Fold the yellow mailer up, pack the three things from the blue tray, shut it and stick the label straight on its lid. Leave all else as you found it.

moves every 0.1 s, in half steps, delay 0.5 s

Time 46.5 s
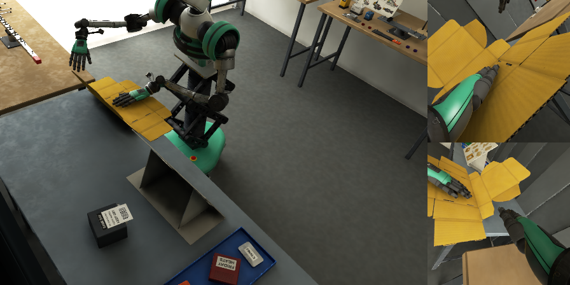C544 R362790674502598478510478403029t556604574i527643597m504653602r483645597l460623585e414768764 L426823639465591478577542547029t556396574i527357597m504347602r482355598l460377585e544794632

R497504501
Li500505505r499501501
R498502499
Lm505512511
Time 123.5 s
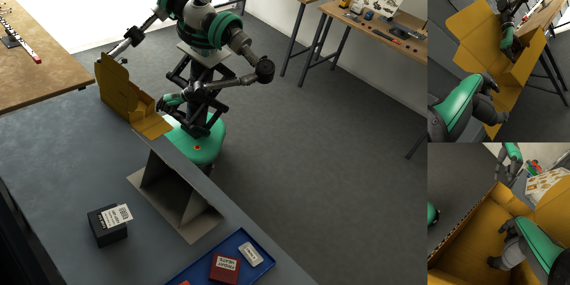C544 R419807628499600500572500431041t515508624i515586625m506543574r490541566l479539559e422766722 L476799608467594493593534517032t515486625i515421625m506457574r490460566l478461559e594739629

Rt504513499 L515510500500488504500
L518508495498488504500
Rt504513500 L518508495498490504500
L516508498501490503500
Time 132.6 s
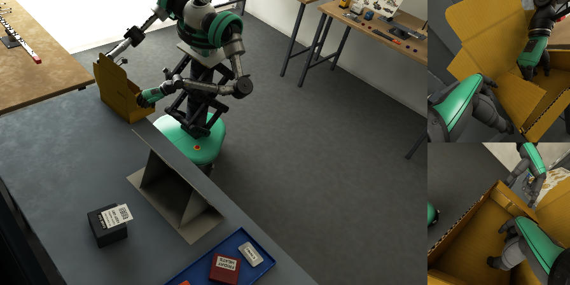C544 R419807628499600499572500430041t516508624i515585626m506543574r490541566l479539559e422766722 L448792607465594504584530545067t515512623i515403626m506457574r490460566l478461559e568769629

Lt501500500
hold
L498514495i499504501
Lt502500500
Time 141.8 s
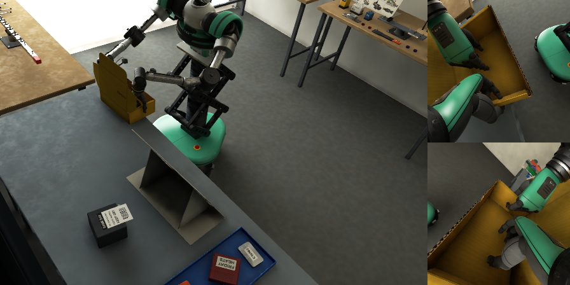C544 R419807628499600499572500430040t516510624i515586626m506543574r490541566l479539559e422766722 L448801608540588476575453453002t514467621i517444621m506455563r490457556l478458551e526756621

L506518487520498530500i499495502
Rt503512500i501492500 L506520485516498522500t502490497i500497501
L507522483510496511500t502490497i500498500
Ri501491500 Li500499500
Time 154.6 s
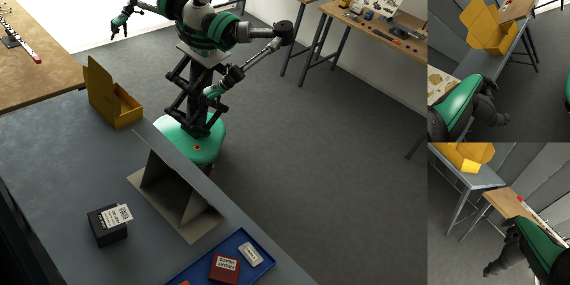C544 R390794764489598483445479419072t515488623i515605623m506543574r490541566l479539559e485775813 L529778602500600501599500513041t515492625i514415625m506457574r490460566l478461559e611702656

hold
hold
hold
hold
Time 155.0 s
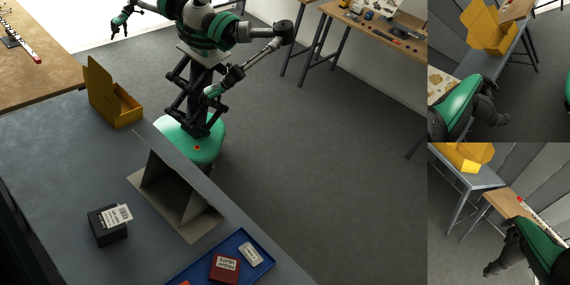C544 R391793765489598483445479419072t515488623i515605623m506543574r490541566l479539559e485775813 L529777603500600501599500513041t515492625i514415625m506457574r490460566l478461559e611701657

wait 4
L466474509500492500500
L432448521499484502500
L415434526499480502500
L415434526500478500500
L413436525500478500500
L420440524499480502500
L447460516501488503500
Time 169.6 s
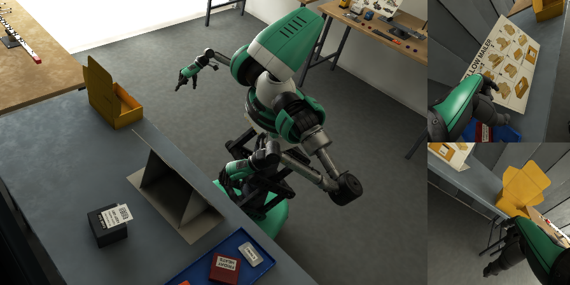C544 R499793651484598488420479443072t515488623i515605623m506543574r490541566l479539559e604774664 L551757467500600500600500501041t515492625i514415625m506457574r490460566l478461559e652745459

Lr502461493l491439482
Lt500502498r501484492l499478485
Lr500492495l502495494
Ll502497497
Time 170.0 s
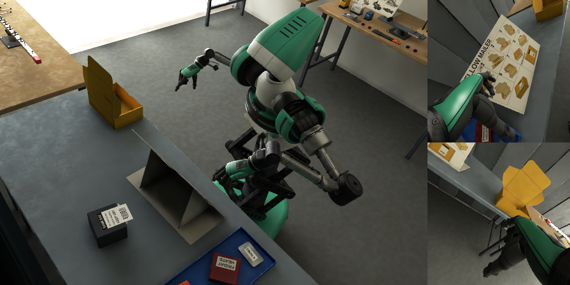C544 R499793651484598488420479443072t515488623i515605623m506543574r490541566l479539559e604774664 L551757467500600500600500501096t515526616i519381614m504413616r487433610l477452593e652745459

hold
Lr500499500
hold
hold
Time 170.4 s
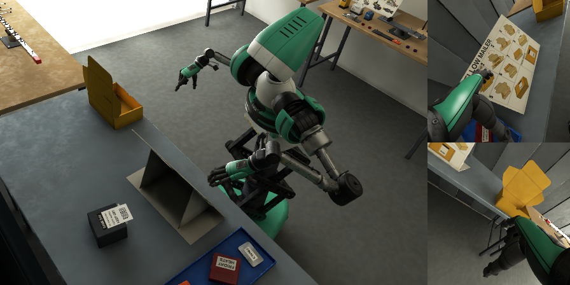C544 R499793651484598488420479443072t515488623i515605623m506543574r490541566l479539559e604774664 L551757467500600500600500501096t515536607i521370607m504370608r488374607l468378587e652745459

L530520480500518500500t500498502i500504503m500502502r500502502l501502502e529526524
L561542461499536502500t500492507i500509508m500508507r500508507l502506507e552540547
L579554449499544502500t500488509i500513510m500512510r500512510l502509510e559532554
L579552449497546501500t500490508i500509507m500512509r500512509e554508545
L576552450498546499500t500493505i500507504m500506504r500506504l501503503
L571554448498544499500t500496503i500503501m500501500r500504502l501504503
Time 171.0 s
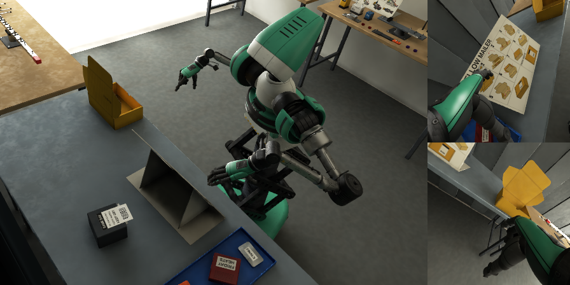C544 R499793651484598488420479443072t515488623i515605623m506543574r490541566l479539559e604774664 L551757467500600500600500500096t515536606i521370607m504370608r488369604l469375583e652745459

L554554436498534499500t500494502i500509504m500504501l500503503
L531550424500522500500t500504497i500501501m500502501
L495540415501506498500t500502499
L468530412499490497500t500496502i501500500
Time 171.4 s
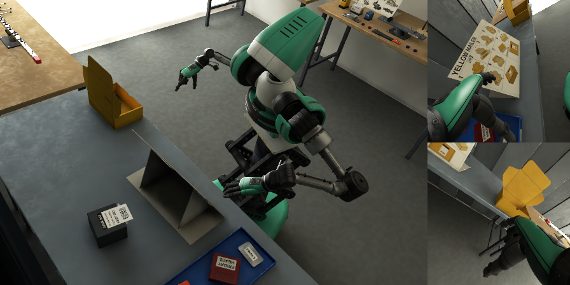C544 R499793651484598488420479443072t515488623i515605623m506543574r490541566l479539559e604774664 L567768457499600500595501469096t515525616i521382617m504382619r488382615l471384593e663751468

L451520413498478499500t501482506i500509503m500505501e465438450
L443516414498472499500t501500500i500498499m500500501e461426450
L441514415498470499500t500505498m500499500e450422450
L440514413496470500500e443430456
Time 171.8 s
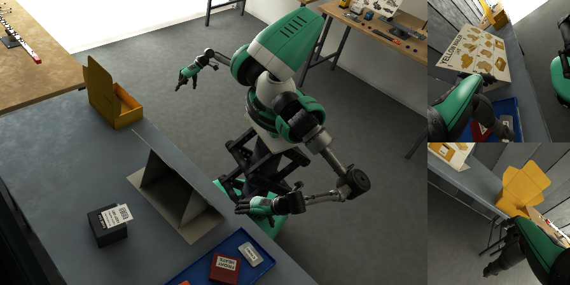C544 R499793651484598488420479443072t515488623i515605623m506543574r490541566l479539559e604774664 L576778444499600501586501449096t515522617i521388620m504385620r488384616l472388597e665751471

L439516415497472501500
L443514421497474501500
L461510448497482501500
hold
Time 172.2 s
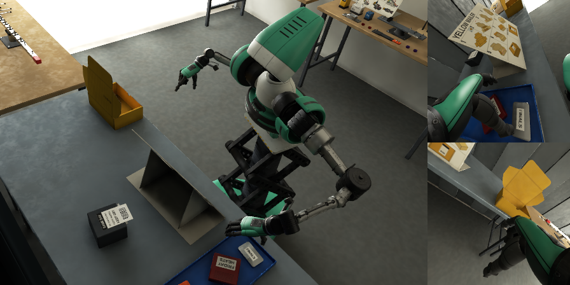C544 R499793651484598488420479443072t515488623i515605623m506543574r490541566l479539559e604774663 L566783426500600501593500462096t516515620i521389620m504386621r488384616l472388597e658739461

hold
hold
hold
hold
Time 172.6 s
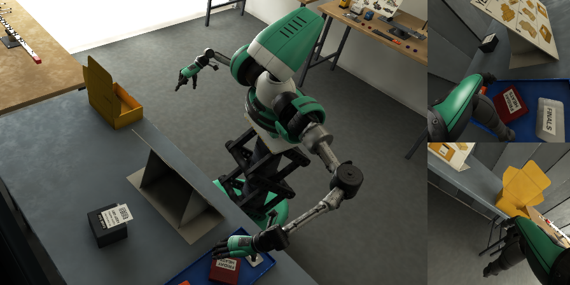C544 R499793651484598488420480443072t515488623i515605623m506543574r490541566l479539559e604774664 L554786410500600501598500479096t515521618i521385619m504385620r488384616l472388597e644727452

hold
L498500499
hold
hold
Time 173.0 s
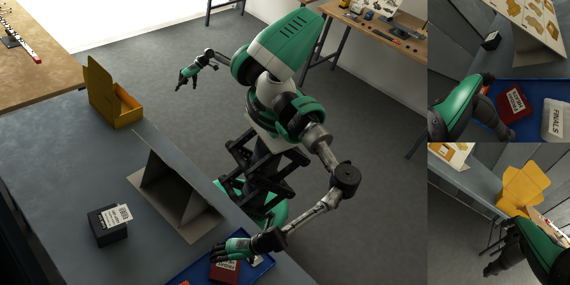C544 R499793651484598488420479443072t515488623i515605623m506543574r490541566l479539559e604774664 L553786409500600500598500481096t515521618i521385619m504385620r488384616l472388597e642726452

hold
hold
hold
hold
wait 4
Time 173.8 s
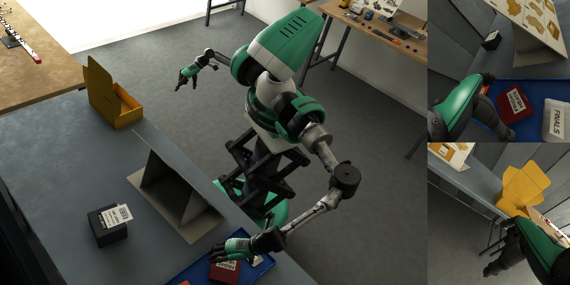C544 R499793651484598488420479443072t515488623i515605623m506543574r490541566l479539559e604774664 L553786409500600500598500481096t515521618i521385619m504385620r488384616l472388597e642726452

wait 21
L500498500
hold
L501498498
L503498499
hold
L500496500
L501496498498500499500
hold
L500498500
hold
L500498500
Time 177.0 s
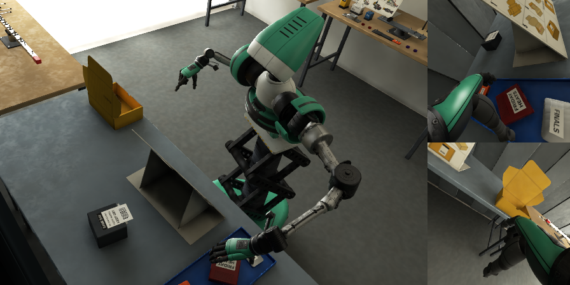C544 R499793651484598488420479443072t515488623i515605623m506543574r490541566l479539559e604774664 L553786409500600500598500481096t515521618i521385619m504385620r488384616l472388597e642726452

L500498500e500506500
Le500506500
L498498499
L498496499498500499500
hold
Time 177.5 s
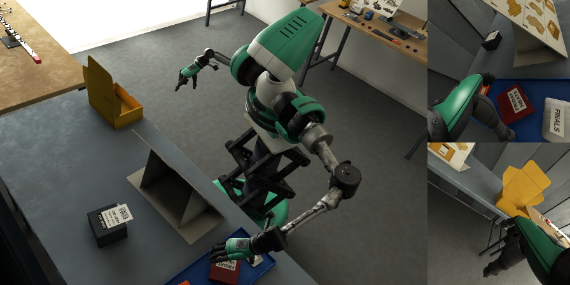C544 R499793651484598488420479443072t515488623i515605623m506543574r490541566l479539559e604774664 L553785408500600499598500481096t515521618i521385619m504385620r488384616l472388597e642726452

Le498496499
L498498499500502500500e496494500
L497498501e496496498
Le498500499
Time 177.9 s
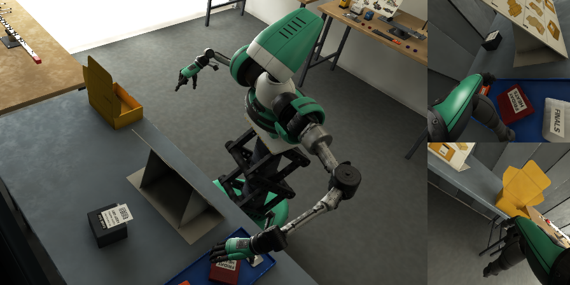C544 R499793651484598488420479443072t515488623i515605623m506543574r490541566l479539559e604775664 L553785408500600499598500481096t515521618i521385619m504385620r488384616l472388597e642726452

L497498501e497500501
L497498501e498500499
Le498500499
L497500503e498500499
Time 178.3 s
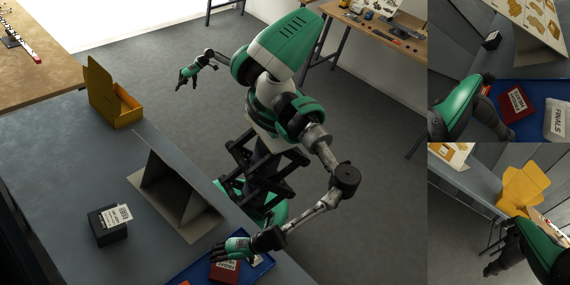C544 R499793651484598488420479443072t515488623i515605623m506543574r490541566l479539559e604774664 L552785408500600498598499481096t515521618i521385619m504385620r488384616l472388597e642726452

L497500501500502500500e500572504
Le499594508
L500498500e495618511
Le498604510
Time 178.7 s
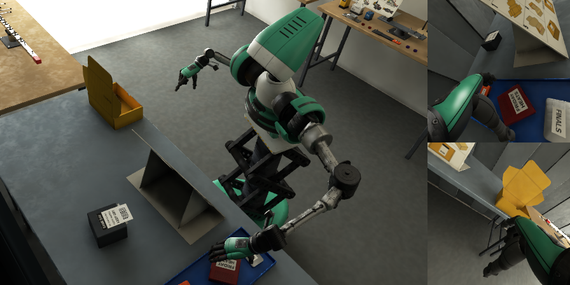C544 R499793651484598488420479443072t515488623i515605623m506543574r490541566l479539559e604774664 L552785408500600498598499480096t515521618i521385619m504385620r488384616l472388597e642726451

Le498600510
Le498600510
Le498600510
Le498600510
Le498600510
Le498600510
Le498600510
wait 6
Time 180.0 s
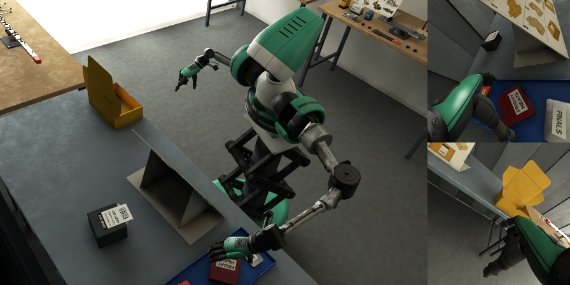C544 R499793651484598488420479443072t515488623i515605623m506543574r490541566l479539559e604774664 L552785409500600498598499480096t515521618i521385619m504385620r488384616l472388597e641726451

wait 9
L497498501
L496494500498502499500
L493492501496504498500
L490488502496504498500
L486486503496504498500
L483484504494506498500
Re500500500 L481484505494508498500e486502496
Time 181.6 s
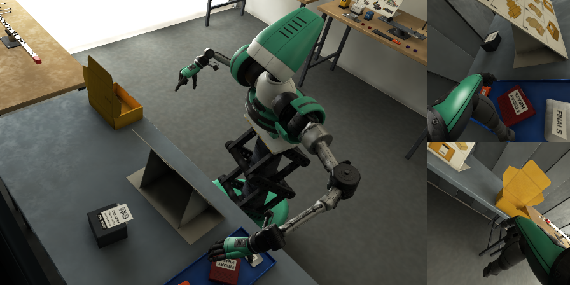C544 R499793651484598488420479443072t515488623i515605623m506543574r490541566l479539559e604774664 L551784409501600498598499479096t515521618i521385619m504385620r488384616l472388597e641725451

L477484507494508498500e484504497
L476486509494508498500e484504497
L471482511494508499500e481504498
L470486513496510500500e477510497
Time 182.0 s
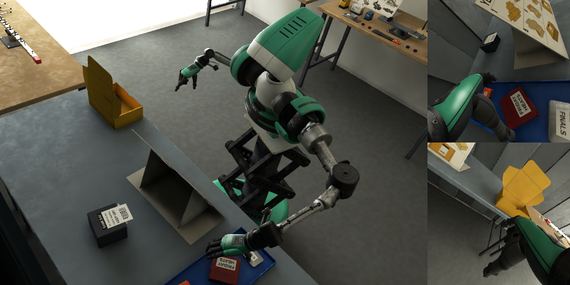C544 R499793651484598488420479443072t515488623i515605623m506543574r490541566l479539559e604774664 L549782409502600495597497476096t515521618i521385619m504385620r488384616l472388597e640725451

L469488515496508498500e479514498
L471490516498508499500e479518498
L473492517497508501500e482518496
L476494516499506502500e482518496
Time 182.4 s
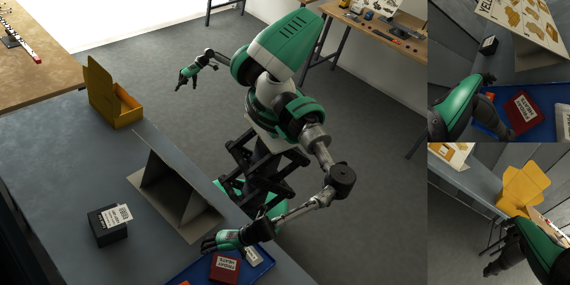C544 R499793651484598488420480443072t515488623i515605623m506543574r490541566l479539559e604775664 L543779411503600491595495470096t515521618i521385619m504385620r488384616l472388597e636725450

L478496515499506502500e484522497
L482498512501504503500e487530501
L488504508504502502500e490530502
L496506505504498502500e495528502
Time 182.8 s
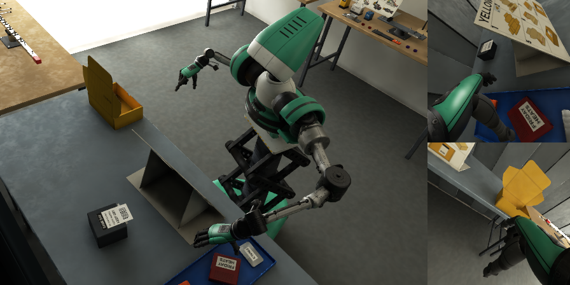C544 R499793651484598488420479443072t515488623i515605623m506543574r490541566l479539559e604774664 L538777414502599489593494465096t515521618i521385619m504385620r488384616l472388597e632728449

L502508501504498502500e498532504
L508508497504496502500e501536507
L514512493506494502500e505536509
L520512489506492502500e509532508
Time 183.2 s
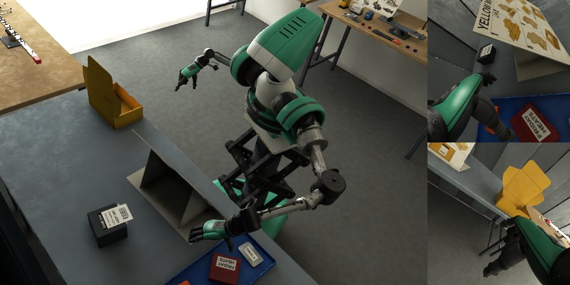C544 R499793651484598488420479443072t515488623i515605623m506543574r490541566l479539559e604774664 L534777417500600491592496462096t515521618i521385619m504385620r488384616l472388597e629733449

L523514486504492502500e511532509
L526514485504490500500e511528509
L531514485504490500500e514522508
L531514483503490499500e516522509
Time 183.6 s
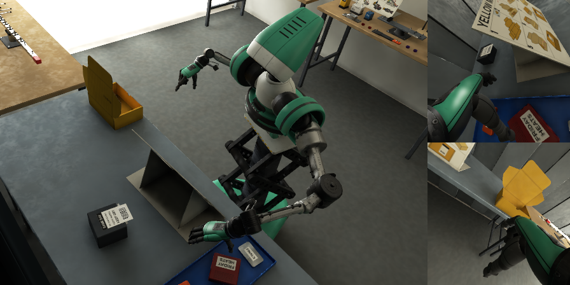C544 R499793651484598488420479443072t515488623i515605623m506543574r490541566l479539559e604774664 L535780417499600494594499465096t515521618i521385619m504385620r488384616l472388597e629740450

L531512483503490499500e514518508
L531510485503492499500e511518509
L528508486503492499500e510514507
L522508490e508512506
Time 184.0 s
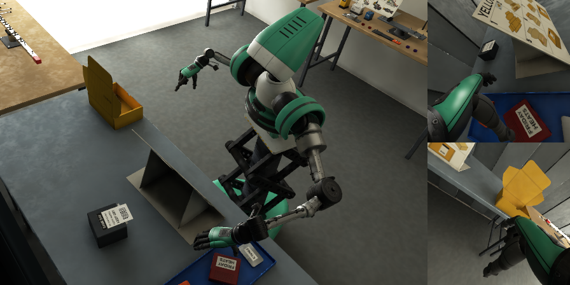C544 R499793651484598488420479443072t515488623i515605623m506543574r490541566l479539559e604774664 L540783414499600497596500471096t515521618i521385619m504385620r488384616l472388597e631745451

L517506492501496498500e507506503
L511502496501496498500e504502502
L505502498
hold
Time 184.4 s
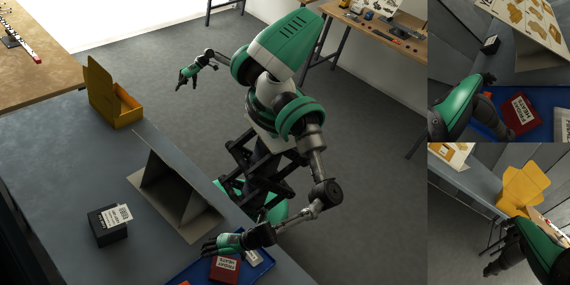C544 R499793651484598488420479443072t515488623i515605623m506543574r490541566l479539559e604774664 L548785410499600499598501478096t515521618i521385619m504385620r488384616l472388597e635750454

hold
hold
hold
hold
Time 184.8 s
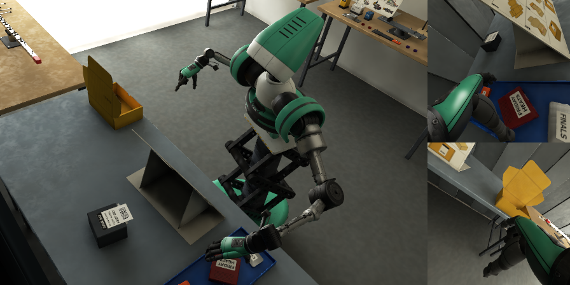C544 R499793651484598488420479443072t515488623i515605623m506543574r490541566l479539559e604774664 L550786409500600500598500481096t515521618i521385619m504385620r488384616l472388597e636751454

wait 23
L502522501
L506546502
L506560502500498500500
L504558502
L504558502
L502558501
L500546500
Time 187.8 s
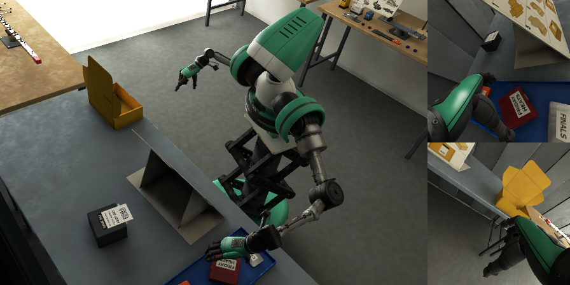C544 R499793651484598488420479443072t515488623i515605623m506543574r490541566l479539559e604774664 L550787409500600500598500481096t515521618i521385619m504385620r488384616l472388597e636751455

L500534500
L500516500
L500506500
hold
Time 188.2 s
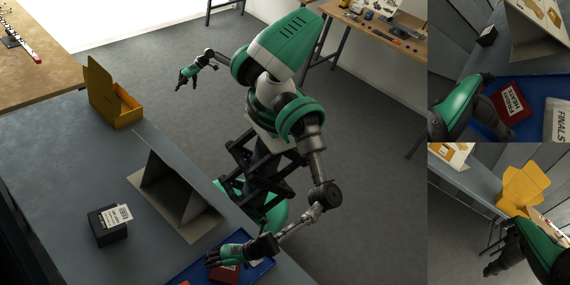C544 R499793651484598488420479443072t515488623i515605623m506543574r490541566l479539559e604774664 L551801410500600500598500482096t515521618i521385619m504385620r488384616l472388597e636757457

hold
hold
hold
hold
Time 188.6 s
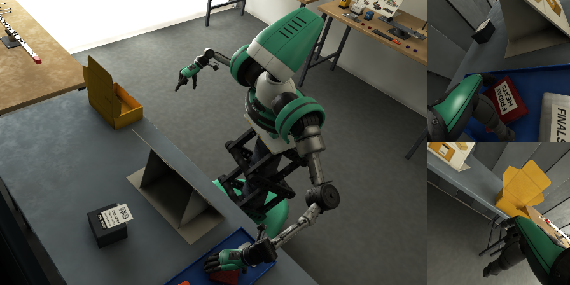C544 R499793651484598488420479443072t515488623i515605623m506543574r490541566l479539559e604774664 L551807410500600500598500482096t515521618i521385619m504385620r488384616l472388597e636759458

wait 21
Lt500498502i500503502m500502502r500502501l500509506
Lt500493505i500508505m500508505r500507505l500513508
Lt500488506i500512506m500512505r500511505l501514508
Lt500486504i500513505m500513503r500511504l500505503
Lt500487502i500507502m500511501r500511501l500503501
Lt500494502i500502501m500502501r500504501l499495498
Lt500476504i500509502m500505501r500504501
Lt500458504i500518504m500510501r500506501
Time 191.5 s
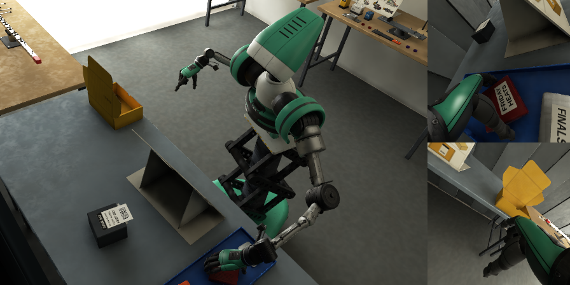C544 R499793651484598488420479443072t515488623i515605623m506543574r490541566l479539559e604774664 L551807409500600500598500482096t515517621i521390622m504390623r488388619l472401605e635759458

Lt500453502i499522504m500513501r500506501
Lt500451501i499525505m500516500r500507502
Lt500452501r501508502l500502501
hold
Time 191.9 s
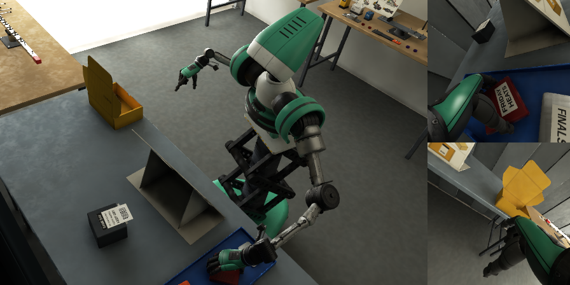C544 R499793651484598488420479443072t515488623i515605623m506543574r490541566l479539559e604774664 L551807410500600500598500482096t516512623i521395624m504397625r488397621l472404606e635759458

Lr501506501
hold
hold
hold
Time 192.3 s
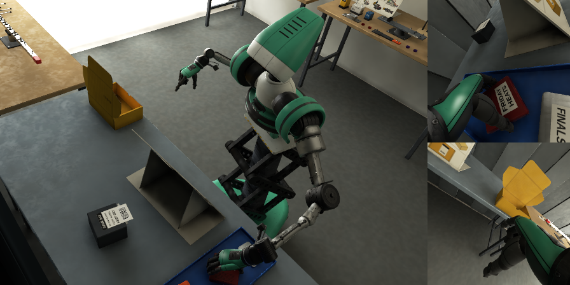C544 R499793651484598488420479443072t515488623i515605623m506543574r490541566l479539559e604774664 L551807409500600500598500482096t515509624i520395624m504396625r487396621l472400605e635759458

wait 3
L500500500497498501500
L500498500
L500488500
L499474502500500500500t499451501m501515500
L499440502500504500500
L504408506500508500500
L518400528500514500500
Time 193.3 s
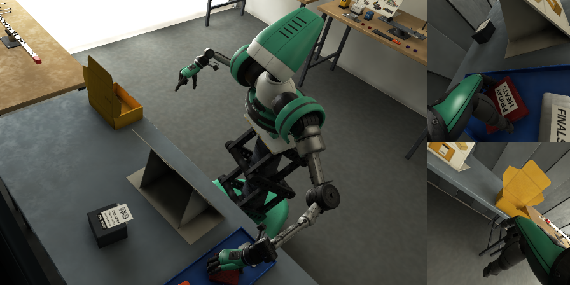C544 R499793651484598488420479443072t515488623i515605623m506543574r490541566l479539559e604774664 L551807410500600500598500482096t515510624i520395624m504397625r487396622l472402606e636759458

L535420555500520500500
L551448574500526500500
L559468585503528499500
L566478590503528499500
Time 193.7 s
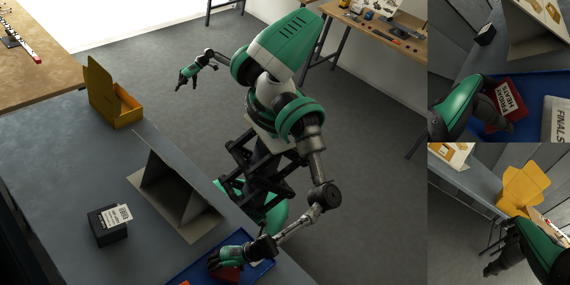C544 R499793651484598488420480443072t515488623i515605623m506543574r490541566l479539559e604774664 L551799410500600500598500481096t514510624i521395624m504397625r488396621l472402606e637757457

L568480589503526499500
L566482590501526498500t502452501
L559482591501526498500
L534484598503524499500e526520535
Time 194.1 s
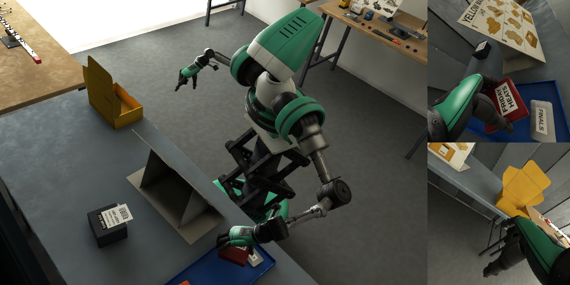C544 R499793651484598488420479443072t515488623i515605623m506543574r490541566l479539559e604774664 L559785421499600499594500467096t514510624i521395625m504397625r488396621l472402606e644753458

L502488601503522497500
L466494599503516497500
L439500589503512499500
L427500584502508501500
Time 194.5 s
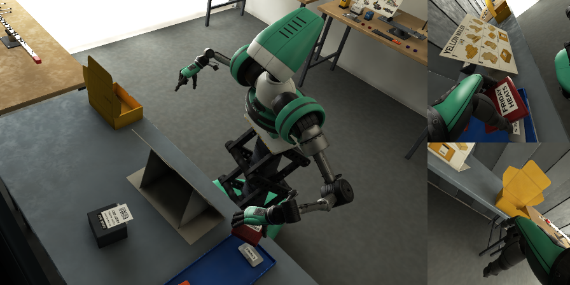C544 R499793651484598488420479443072t515488623i515605623m506543574r490541566l479539559e604774664 L573780438499600498587500450096t514510624i521395624m504397625r488396621l472402606e653762468

L423500582502506501500
L423500582502506501500
L424500580502506501500
L428500576502506501500
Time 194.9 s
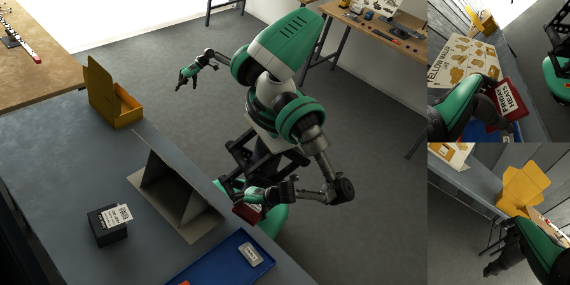C544 R499793651484598488420479443072t515488623i515605623m506543574r490541566l479539559e604774664 L570778460500600499579499439096t515510624i521395624m504397625r488396621l472402606e656764471

L433500569501504503500
L436500566501504503500e431492472
L434500567503504503500e414540491
L426500575503506503500
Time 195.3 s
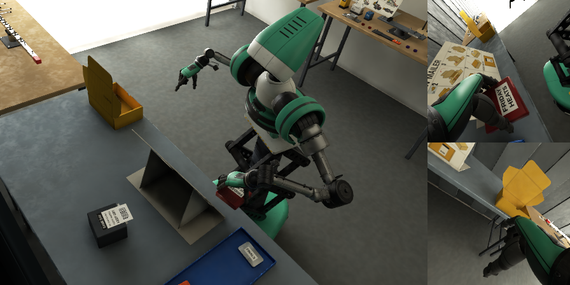C544 R499793651484598488420480443072t515488623i515605623m506543574r490541566l479539559e604774664 L556779475501600499576499435096t515510624i521395624m504397625r488396621l472402606e651759465

L423500578501506503500
L421498581501506503500
L423498582502506501500
L437498569499506502500
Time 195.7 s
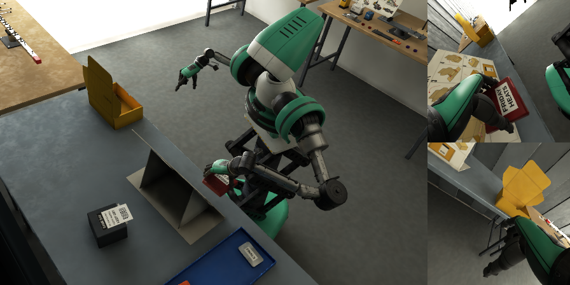C544 R499793651484598488420480443072t515488623i515605623m506543574r490541566l479539559e604774664 L542779489501600499573498432096t515510624i521395624m504397625r488396621l472402606e639750455

L464498539499504502500
hold
hold
hold
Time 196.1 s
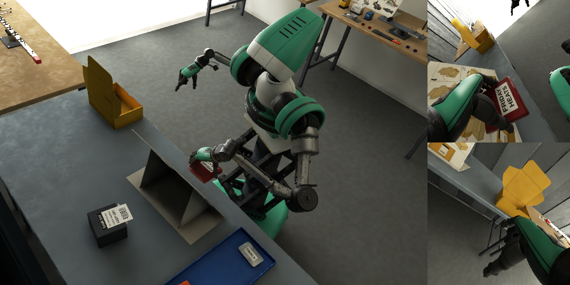C544 R499793651484598488420480443072t515488623i515605623m506543574r490541566l479539559e604774664 L527779505501600500570499429096t515510624i521395624m504397625r488396621l472402606e617762458

hold
hold
hold
hold
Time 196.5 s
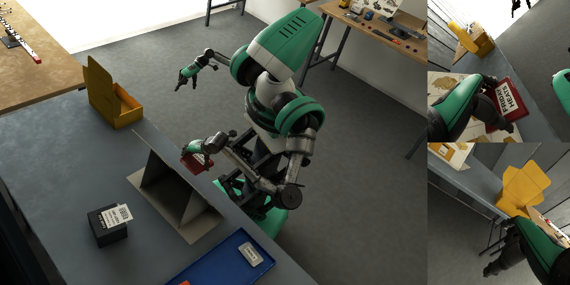C544 R499793651484598488420480443072t515488623i515605623m506543574r490541566l479539559e604774664 L520779512500600499568499427096t515510624i521395624m504397625r488396621l472402606e604766461

B500499500
B502492500
B505481501
B508469502
L494498508 B511459503
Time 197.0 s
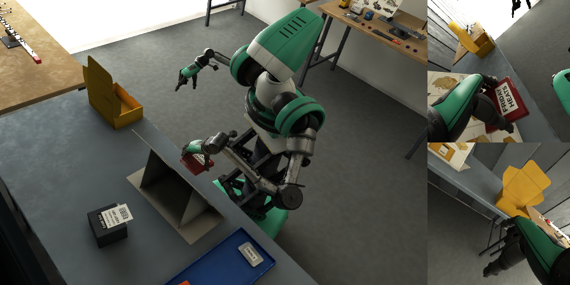C544 R499793651484598488420479443072t515488623i515605623m506543574r490541566l479539559e604774664 L520779512500600499568499427096t515510624i521395624m504397625r488396621l472402606e604766461

B514449503
B516441504
B516436504
B517434504
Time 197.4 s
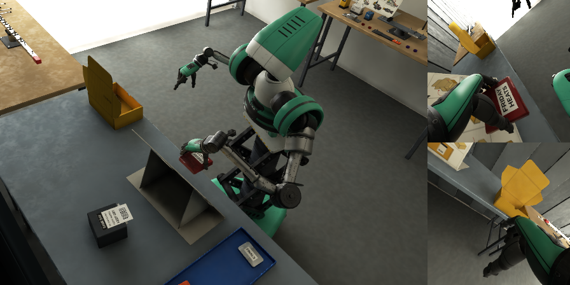C544 R496793654483598488421479443072t515488623i515605623m506543574r490541566l479539559e602774666 L518779515500600500568500427096t515510624i521395624m504397625r488396621l472402606e602766464

B517434504
B517436504
B516441504
B514448503
